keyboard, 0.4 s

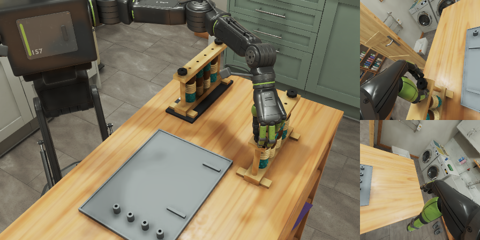R -439 597 609, 0 100 0, 34 0 -94, 96, tips 15 -12 123, 21 106 124, 4 106 125, -13 107 122, -28 104 102. L 208 759 787, 1 100 -1, -18 1 98, 36, tips 19 -21 124, 25 -71 126, 5 -72 125, -10 -43 57, -22 -41 51. Base. Camera 938, -1 66 75, 100 2 0

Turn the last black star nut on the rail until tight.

L> a1 r41 z10 thumb -1 -2 0 index -1 2 0 middle 0 3 0 ring 0 -1 3 little 0 1 5
